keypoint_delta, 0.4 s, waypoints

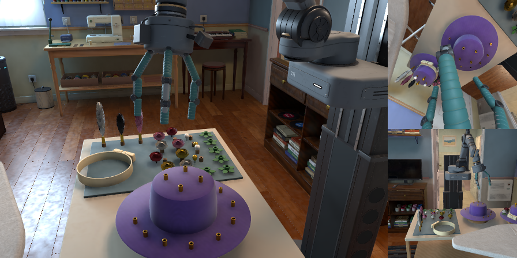R -61 254 625, -7 96 -27, -8 26 96, 120. Camera 1336, 0 41 91, 100 0 0

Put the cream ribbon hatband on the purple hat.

R449562607523516518486493517
